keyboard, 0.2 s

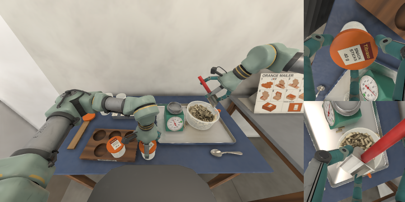R 298 320 428, -38 89 27, 68 7 73, 88, tips 0 -11 147, 67 40 145, -53 42 145. L -22 467 233, 0 100 0, -87 0 49, 78, tips 0 46 146, 42 -23 146, -41 -24 146. Base. Head 0 40. Camera 1368, 0 65 76, 100 0 0

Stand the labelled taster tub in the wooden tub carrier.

R> x15 L> a23 r42 w2 q1 x15
